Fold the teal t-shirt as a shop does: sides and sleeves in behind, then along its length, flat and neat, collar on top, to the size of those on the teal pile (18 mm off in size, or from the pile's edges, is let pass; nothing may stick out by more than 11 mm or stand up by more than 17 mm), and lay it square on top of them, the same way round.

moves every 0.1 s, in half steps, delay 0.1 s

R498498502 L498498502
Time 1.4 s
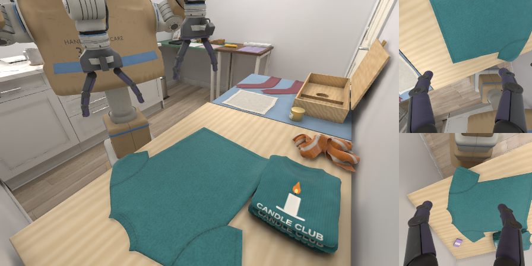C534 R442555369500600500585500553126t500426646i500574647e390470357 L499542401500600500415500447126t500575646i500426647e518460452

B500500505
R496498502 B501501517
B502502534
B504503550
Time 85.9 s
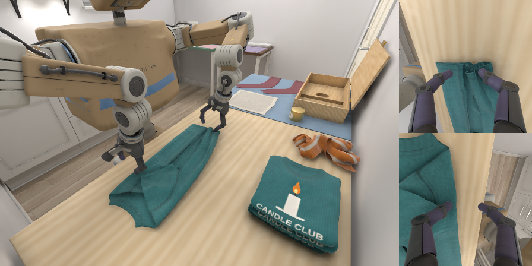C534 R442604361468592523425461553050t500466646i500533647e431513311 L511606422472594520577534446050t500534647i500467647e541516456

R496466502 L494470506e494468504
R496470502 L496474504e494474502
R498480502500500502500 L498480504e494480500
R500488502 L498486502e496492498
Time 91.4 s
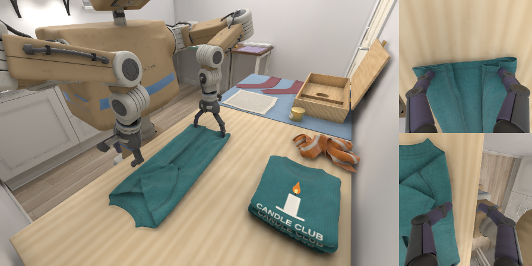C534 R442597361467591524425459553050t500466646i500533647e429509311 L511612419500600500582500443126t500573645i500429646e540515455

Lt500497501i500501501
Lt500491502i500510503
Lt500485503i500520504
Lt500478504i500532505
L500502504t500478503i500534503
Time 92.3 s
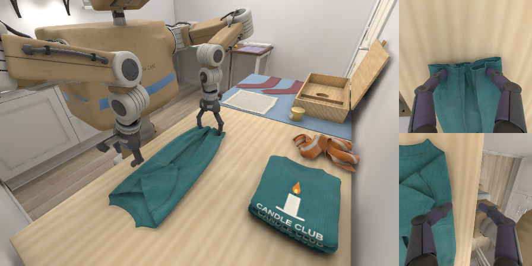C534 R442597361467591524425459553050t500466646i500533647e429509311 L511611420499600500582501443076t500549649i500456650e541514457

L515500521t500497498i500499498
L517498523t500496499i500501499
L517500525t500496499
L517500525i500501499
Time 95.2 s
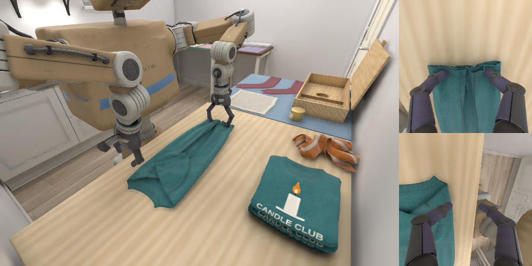C534 R442597361467591523425459553050t500466646i500533647e429509311 L524611435500600500582500443074t500546646i500456646e547515475

Lt500504500
Li500496501
Lt500504500i500495500
L498500500i500495500
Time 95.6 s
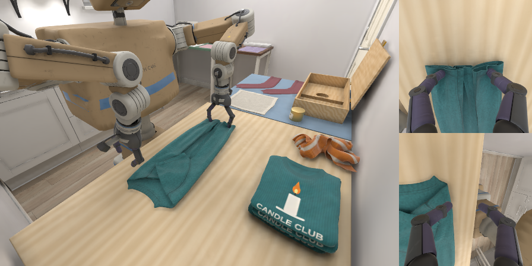C534 R442597361467591523425459553050t500466646i500533647e429509311 L524611435500600500582500443083t500551646i500451647e547515475

Lt500505500i500493500
L498500500t500504500i500494500
L500500500t500506500i500493500
hold
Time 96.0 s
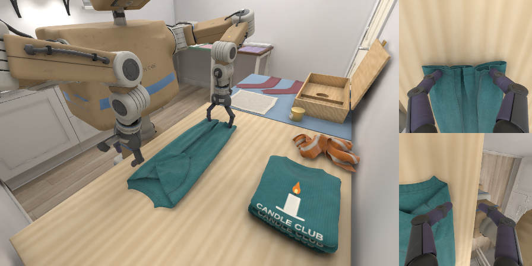C534 R442597361467591523425459553050t500466646i500533647e429509311 L524611434500600500582500443095t500556646i500444647e547515475

Lt500505500i500494500
L498500500i500496499
Lt500505499i500495499
L500500498
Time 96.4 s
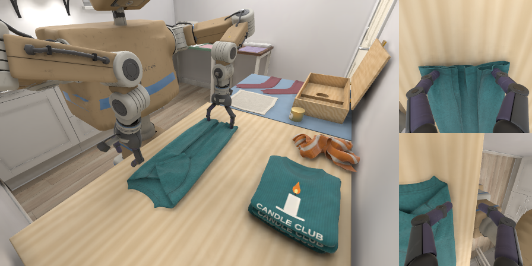C534 R442597361467591523425459553050t500466646i500533647e429509311 L524612434500600500582500443106t500561646i500439646e547515475

Lt500505499i500495499
Li500497500
Lt500504500i500496500
L500500500
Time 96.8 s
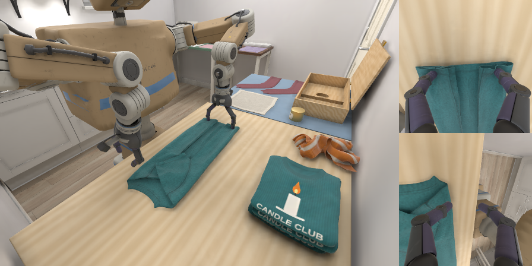C534 R442597361467591523425459553050t500466646i500533647e429509311 L525612434500600500582500443115t500566645i500434646e547515475

hold
Lt500500501i500501501
Lt500495502i500506502
Lt500490502i500512503
Lt500484502i500521503
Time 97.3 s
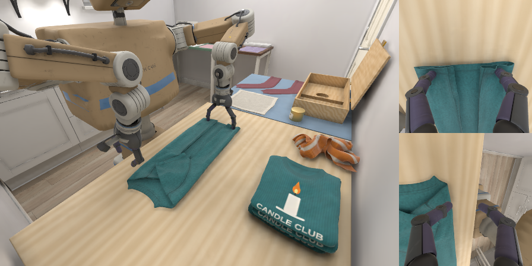C534 R442597361467591523425459553050t500466646i500533647e429509311 L525612434500600500582500443113t500564646i500435647e547515475

Lt500478502i500532502
Lt500481501i500530501
Lt500486500i500523500
Lt500488498i500516497
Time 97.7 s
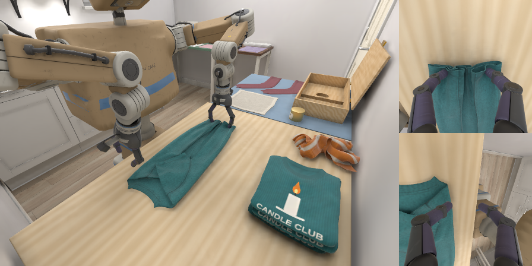C534 R442597361467591524425459553050t500466646i500533647e429509311 L525611434500600500582500443066t500544648i500462648e547515475

Lt500489497
Lt500491498i500506498
Lt500489499i500506499
Lt500493500i500503500
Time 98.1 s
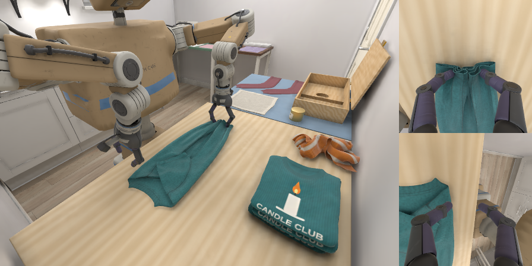C534 R442597361467591523425459553050t500466646i500533647e429509311 L525612434500600500582500443045t500533645i500471646e547515475

hold
Lt500497500
Lt500498500
Li500500501
hold
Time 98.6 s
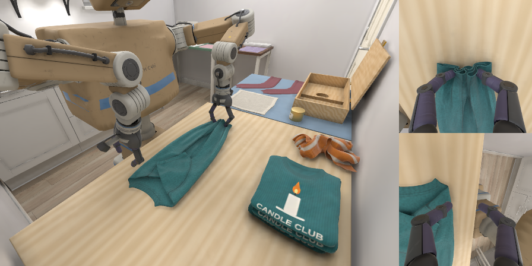C534 R442597361467591523425459553050t500466646i500533647e429509311 L525612434500600500582500443040t500528645i500472646e547515475

Lt500500501
hold
hold
Lt500499500
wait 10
Lt500501500i500499500
Lt500503500i500497500
Lt500504500i500496500
Li500496501
Lt500504501i500496501
Lt500507501i500493501
Lt500507501i500492501
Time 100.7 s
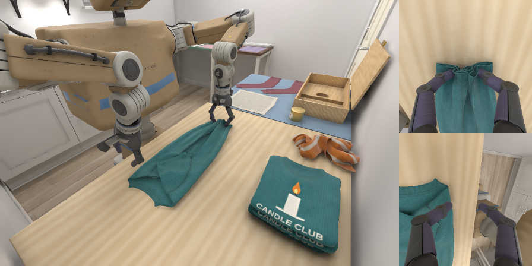C534 R442597361467591523425459553050t500466646i500533647e429509311 L525611434500600500582500443044t500531646i500470646e547515475

Lt500507500i500492501
Lt500505500i500493501
Lt500506500i500492501
Lt500505500i500492501
